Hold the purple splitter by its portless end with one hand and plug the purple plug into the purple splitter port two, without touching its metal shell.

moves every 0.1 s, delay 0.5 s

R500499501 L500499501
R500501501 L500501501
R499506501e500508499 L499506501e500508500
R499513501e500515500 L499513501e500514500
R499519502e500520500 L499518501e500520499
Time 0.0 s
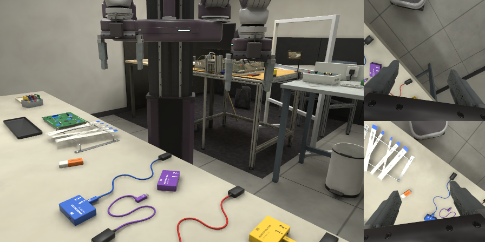C519 R457526440500600500600500497094e449410477 L546538423501600501600500497094e540421459

R500524501e501523497 L500523501e500523498
R500525501e501524496 L500525501e500525498
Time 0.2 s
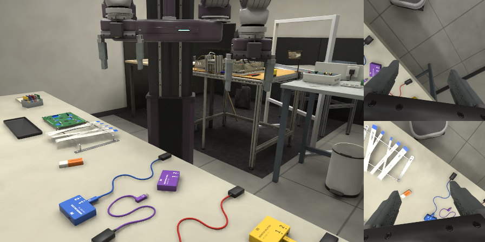C519 R457526440500600500600500497094e449410477 L546539423500600501600500497094e540422459

R500521501e500522499 L500522501e500523499
R499519502e500521501 L500519501e500520500
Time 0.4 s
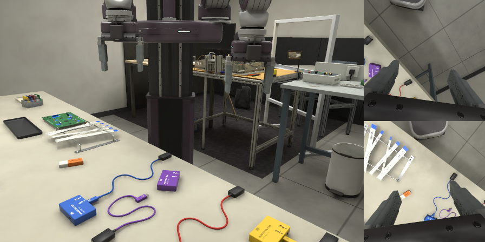C519 R457529440500600500600500497094e449413477 L546542423500600501600500497094e540425459

R499519502e500520500 L499518502e500520500
R500519501e500520499 L499518502e500520500
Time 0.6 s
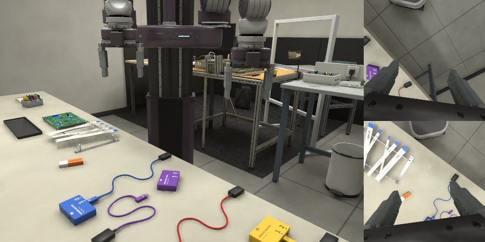C519 R457534440500600500600500497094e449418476 L546547423500600501600500497094e540430459

R500519501e500520499 L499518501e500520500
R499520501e500521499 L500520500e500521499
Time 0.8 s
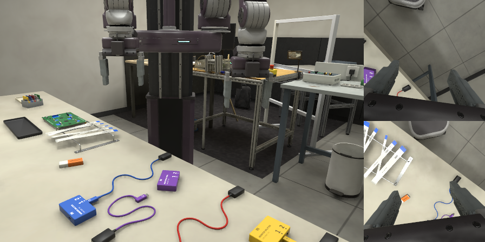C519 R457540440500600500600500497094e449423476 L546552423500600501600500497094e540435458

R499518501e500520500 L500519500e500520500
R500518501e500520500 L500518501e500520500
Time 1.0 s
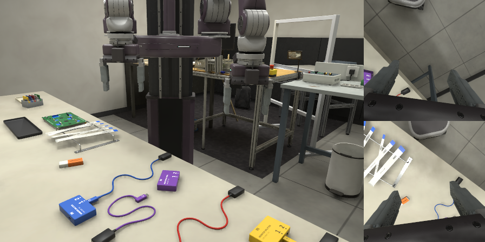C519 R457544440500600500600500497094e449428476 L546557423500600501600500497094e540439459

R500519501e500520500 L499518502e500520500
R500517501e500520501 L499517502e500519501
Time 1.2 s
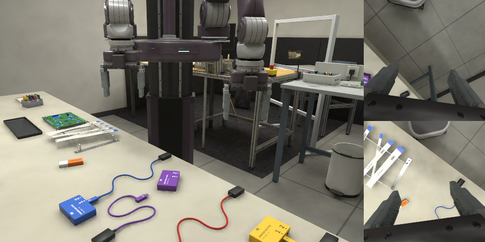C519 R457548440500600500600500497094e449432476 L546561423500600501600500497094e540444459

R499512501e499516503 L500512501e500515502
R499506501 L500505501e500509501
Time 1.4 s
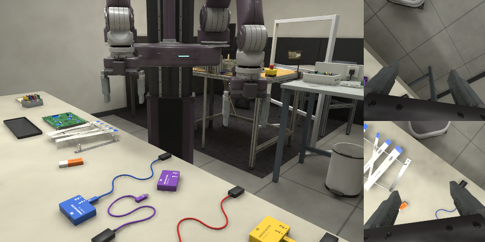C519 R457553440500600500600500497094e449437476 L546566423500600501600500497094e540448458

hold
hold
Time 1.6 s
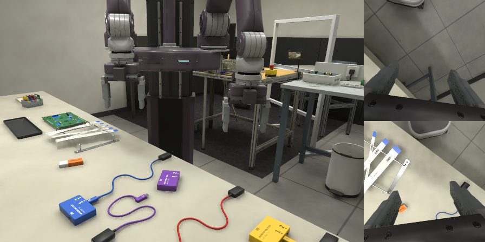C519 R457557440500600500600500497094e449441476 L546570423500600501600500497094e540452459

hold
hold
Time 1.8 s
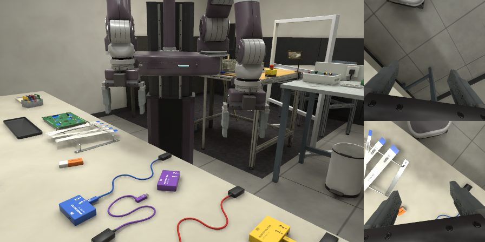C519 R457560440500600500600500497094e449444477 L546573423500600501600500497094e540456459

R503498498499506497500 L492498495498500500500
R506497495499514493494 L483495488497501500493
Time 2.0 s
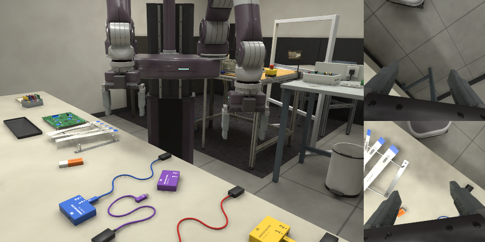C519 R457560440500600500600500497094e449445477 L546573423500600501600500497094e540456459

R510496490500523489500 L473491480496502501500
R513496486500530486495 L464490474494502501495
R516496484501533484500 L460491470493502501500
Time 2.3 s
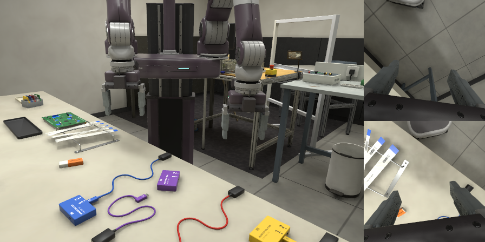C519 R457561440500600500600500497094e449445477 L546573423500600501600500497094e540456459

R516497484503534482496 L458493469493502501495
R517499484505534481500 L458497468494502501500
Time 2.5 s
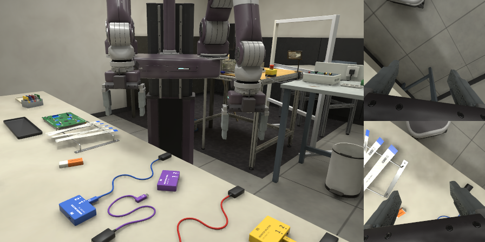C519 R458560439503600499599497491094e448445477 L544573421500600499600500497090e538456459

R517501484507533481496 L458501469494502501496
R517503484509532480500 L460504470494502501500
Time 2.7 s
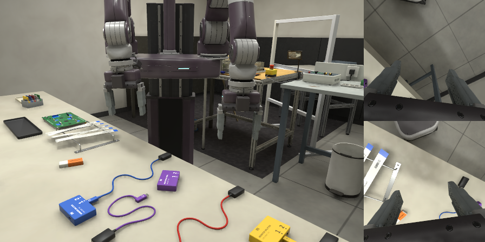C519 R461559436512599498595488471084e447445476 L537571416500600496600500496082e534456459

R517505485511532479495 L463506472494502501497
R517507484513531479500 L468508476494502501500
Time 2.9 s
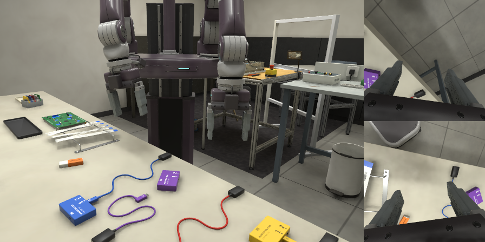C519 R465559433524597495583477448080e445447475 L528569409500600491600500494077e528457458

R517510484514529479496 L473508480495502501497
R517511485516527478500 L476508482496502501500
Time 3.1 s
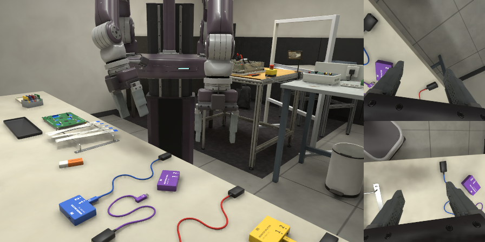C519 R468559429535593492563470428076e443450473 L519569402499599487600500493073e523461456

R516511486516525479500 L479507484496501501500
R512509488513520483500 L483506488496501500500
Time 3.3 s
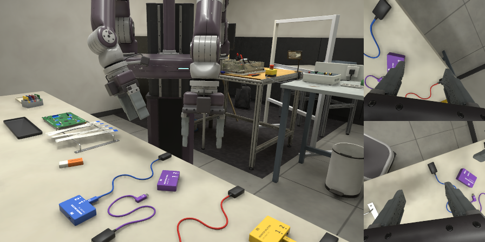C519 R472560425547588489539468414071e442454471 L511570395499599483600500492070e519465454

R508506493509513488500 L489503492497501500500
R504503497504506494500 L495501497
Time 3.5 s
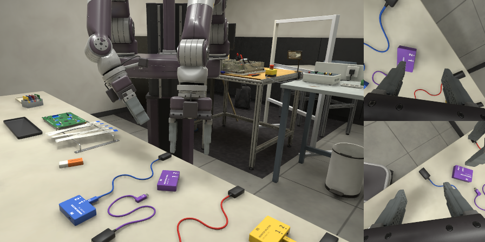C519 R476561421557581486513474404067e441459467 L504572390498598479600500490067e515470452

R502500500501502498500
hold
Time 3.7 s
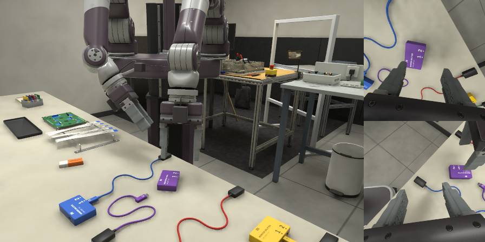C519 R479564418567573484491486401067e439465463 L499574386498597477599500489067e513474451

hold
hold
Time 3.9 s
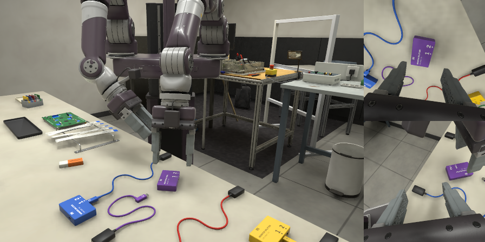C519 R482566415572566481477497403067e439469461 L496575383498597475599499488067e511476451

hold
R500499502
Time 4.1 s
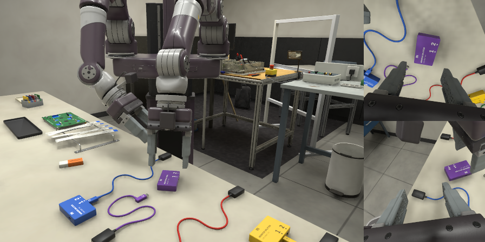C519 R482567414574564480474500403067e439470461 L495576383497597474599500488067e511477451

L501498502
hold
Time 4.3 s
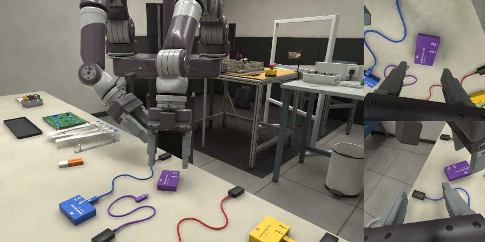C519 R482566414574564480474500403067e439470461 L495576383497597474599500488067e511477451

hold
hold
L500504499
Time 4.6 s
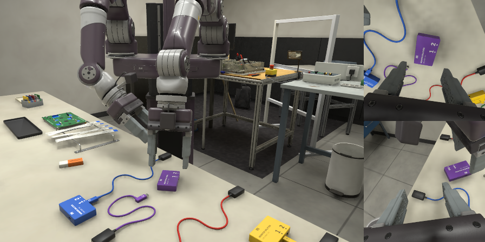C519 R482566414574564480474500403067e439470461 L495576383497597474599500488067e511477451

L499509498
L499514496
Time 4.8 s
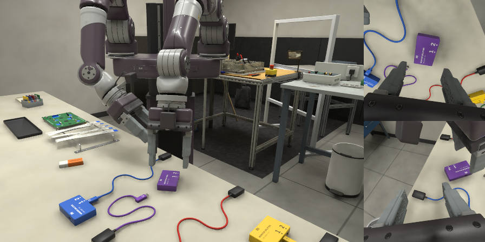C519 R482566414574564480474500403067e439470461 L495575383497597474599500488067e511476451

L498518495500500501491
L499519496
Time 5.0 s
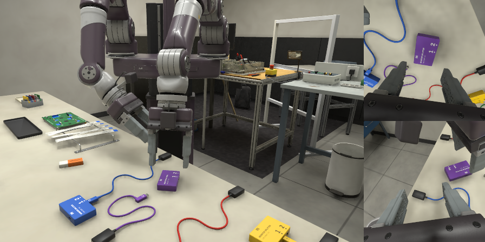C519 R482566414574564480474500403067e439470461 L495575383497597474599500488067e511476451

L500516499
L500511500
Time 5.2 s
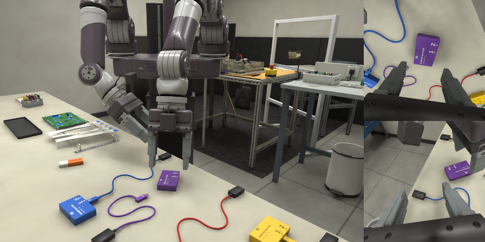C519 R482566414574564480474500403067e439470461 L495578382497597474599500488067e511479450

L500506501
hold
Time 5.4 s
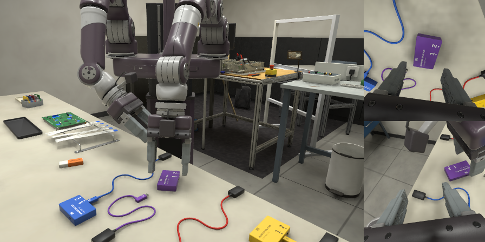C519 R482566414574564480474500403067e439470461 L494582381497597475599500488058e511483449

hold
hold
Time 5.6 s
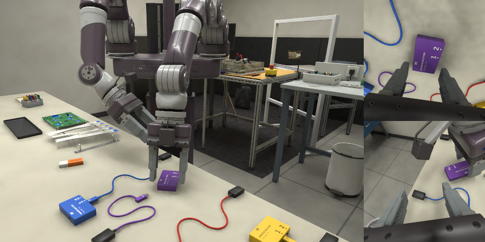C519 R482566414574564480474500403067e439470461 L494586380497597475599500488058e511487448

L500499501500499500460
L500499501500499500460
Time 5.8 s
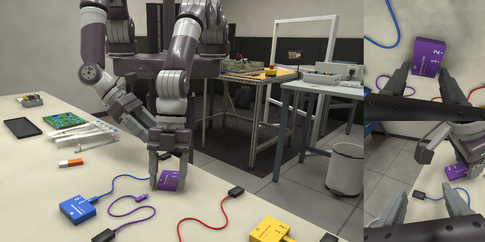C519 R482566414574564480474500403067e439470461 L494587380497597475599500488058e511489448

L500499501500500500460
L500499501500500500490
L500499501500500500490
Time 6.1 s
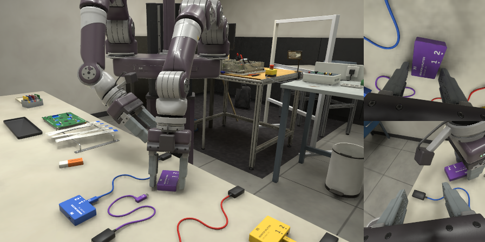C519 R482566414574564480474500403067e439470461 L494587380497597474599500488058e511489448

L501499502499500500490
hold
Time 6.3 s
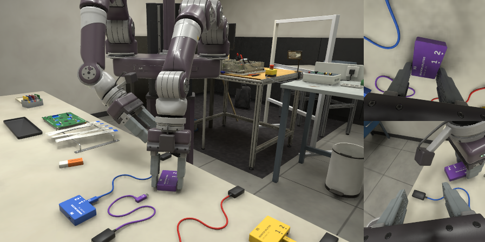C519 R482566414574564480474500403067e439470461 L494587380497597474599500489044e511489448

hold
hold
L500500500500500500500
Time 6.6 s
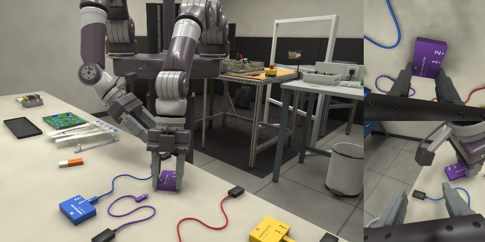C519 R482566414574564480474500403067e439470461 L494587380497597475599500489044e511489448

hold
L500499501
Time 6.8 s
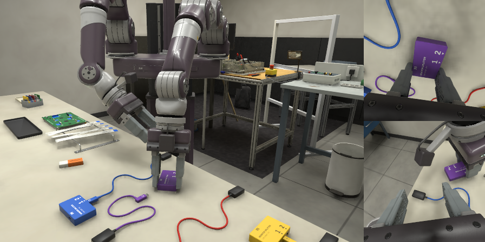C519 R482566414574564480474500403067e439470461 L494587380497596474599500489044e511488448

hold
hold
L500495501500501500500
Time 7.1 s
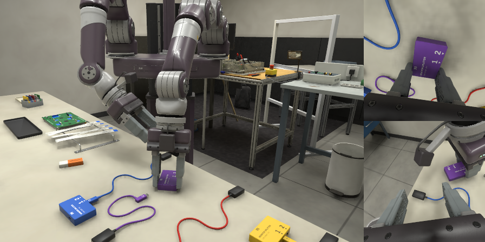C519 R482566414574564480474500403067e439470461 L494587380497597474599500489044e511489448

L500490502500502500500
L500485504500508500500
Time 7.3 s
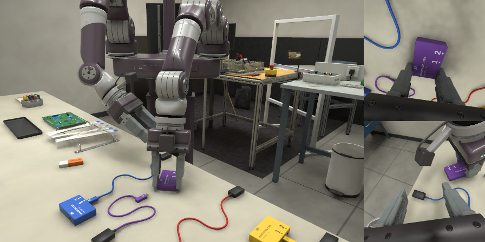C519 R482566414574564480474500403067e439470461 L494587380497597474599500489044e510489448

L500484508500516500500
L500486512500524500500
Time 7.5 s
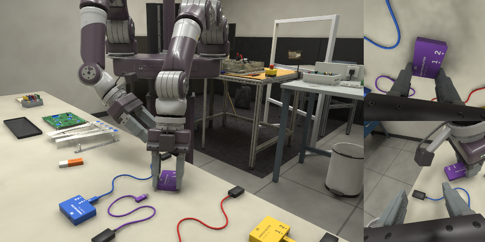C519 R482566414574564480474500403067e439470461 L494587380497597474599500489044e510489448

L500490515500531500500
L499493517500534500500
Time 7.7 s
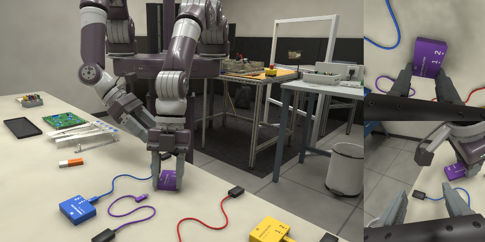C519 R482566414574564480474500403067e439470461 L494586380497597474599500488044e511487449

L499494517500534500500
L500495517500534500500
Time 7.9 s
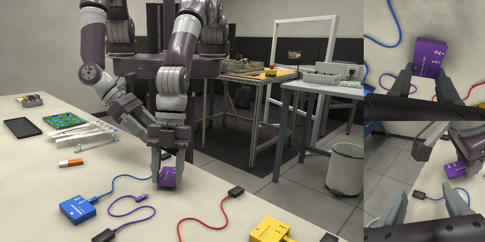C519 R482566414574564480474500403067e439470461 L494583381495597474598500480044e512483449

L500498518500534500500
L500500517499534500500
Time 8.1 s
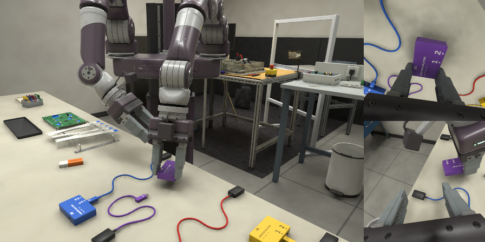C519 R482566415574564480474500403067e439470461 L494581384490597476592500460044e513479450

L500502518500535500500
L500503518500535500500
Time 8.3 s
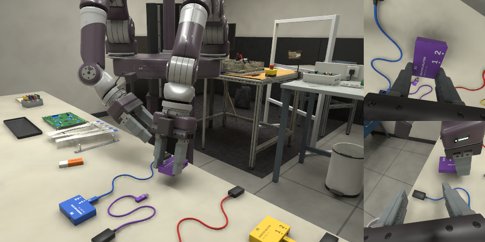C519 R482566414574564480474500403067e439470461 L494580388484597480578500438044e515477450

L501505518500534500500
L501507517500531500500
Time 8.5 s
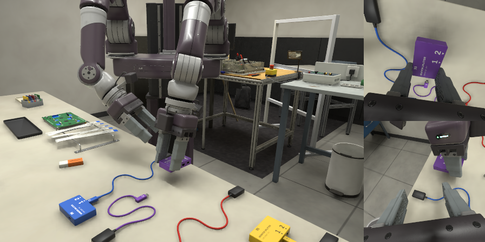C519 R482566414574564480474500403067e439470461 L494579391479597485560500420044e516476451

L501509515499528500500
L501511511499520500500
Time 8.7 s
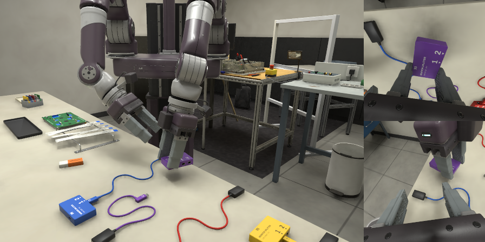C519 R482566414574564480474500403067e439470461 L494579395476597490537500407044e517476451

L501513507500511500500
L501510504
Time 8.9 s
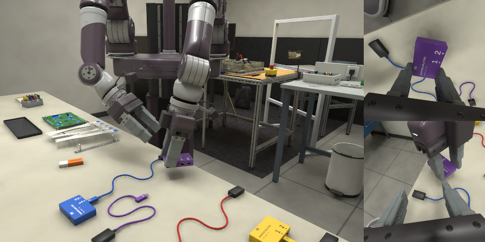C519 R482566414574564480474500403067e439470461 L494580399474597497512500401044e518477451

L500506502
L500502501
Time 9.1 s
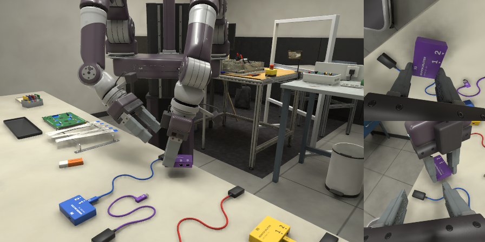C519 R482566414574564480474500403067e439470461 L494582402474597503488500401044e518479450

hold
L500500501500500500500
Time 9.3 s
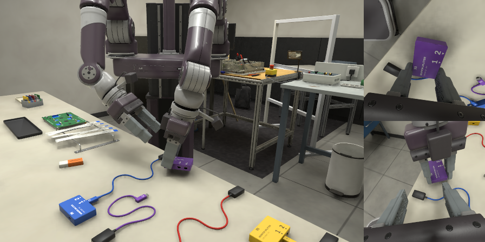C519 R482566414574564480474500403067e439470461 L494585404475596506476500403044e518482450

hold
hold
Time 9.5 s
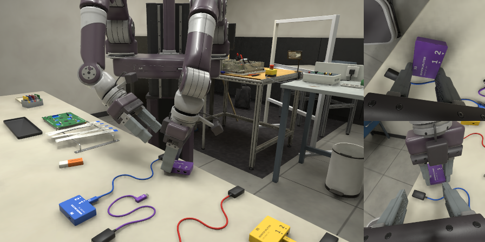C519 R482566414574564480474500403067e439470461 L494587404475596507474500404044e518483449

hold
hold
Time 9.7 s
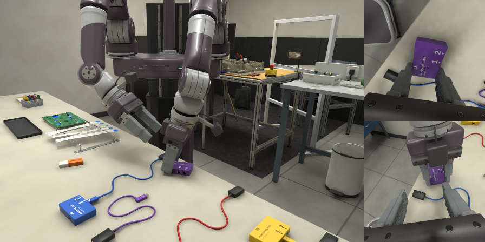C519 R482566415574564480474500403067e439470461 L494587405475597507474500404044e518483449

L500500501500500501514
L500497501
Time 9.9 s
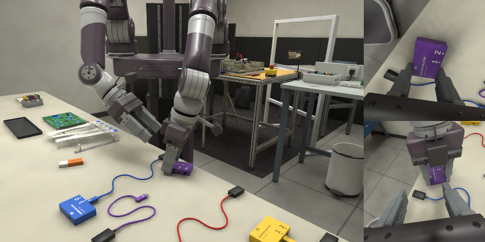C519 R482566415574564480474500403067e439470461 L494587405476597507474501404044e517483449

L500493501
L501485501500495500500
R501499501 L501480501501488500500
R506499498 L502479501503477501500
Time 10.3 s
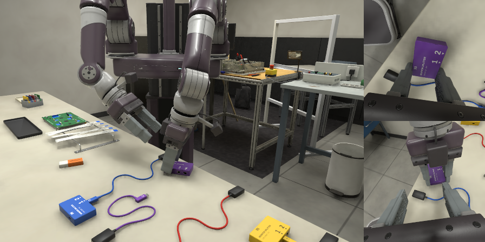C519 R482566415574564480474500403067e439470461 L494587405476597507473501404044e518483449

R512499492 L503481501506466501500
R518502486 L504482500507460502500
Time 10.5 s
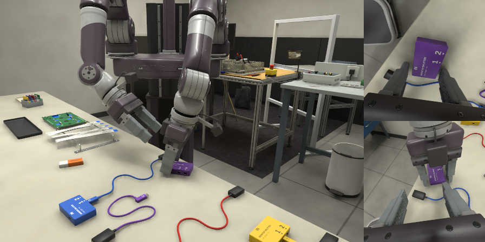C519 R482566414574564480474500403067e439470461 L494587404475597507473500404058e518482450

R522506483 L504483501507459502497
R521510485 L504484501508458503500
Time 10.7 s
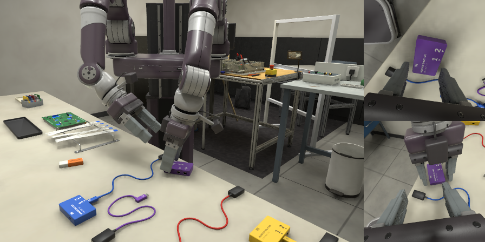C519 R482566414574564480474500403067e439470461 L494583404475597506479501402058e518478451

R517512488 L504485501509458504500
R511510492 L504485501509459505500
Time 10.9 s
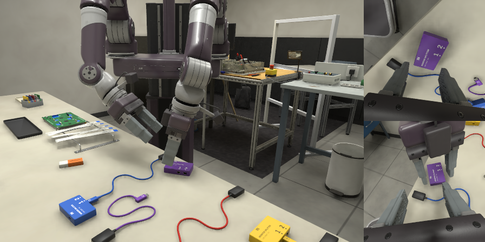C519 R484566413574564480474500403067e440471460 L495579405473596503500503400058e519473452

R506507495 L504485501509459506500
R503502498 L504485501509459507500
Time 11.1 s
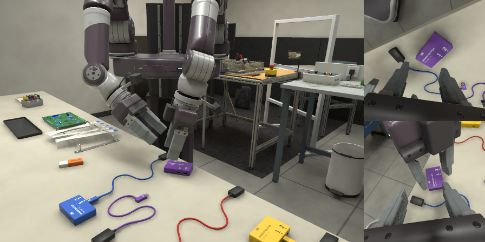C519 R488567410574564481474500403067e443474458 L495575404471596499531508405058e520469454

L503486501509459507500
L503487502510459508500
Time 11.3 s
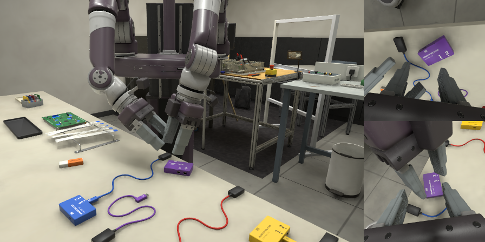C519 R493570406574564481475501403067e446477457 L496572404470595495559515421055e521465455

L504488501510459509497
R500500501 L504489501510460510500
